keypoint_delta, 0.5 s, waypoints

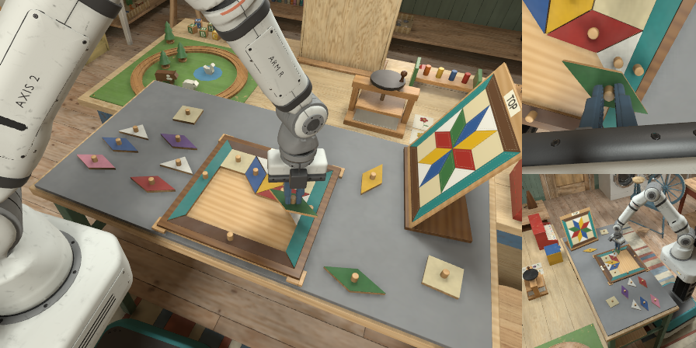R 73 592 497, 1 100 0, 100 -1 4, 12. Camera 680, 0 72 69, 100 -1 0

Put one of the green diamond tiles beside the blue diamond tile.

R391506590503500505492500498
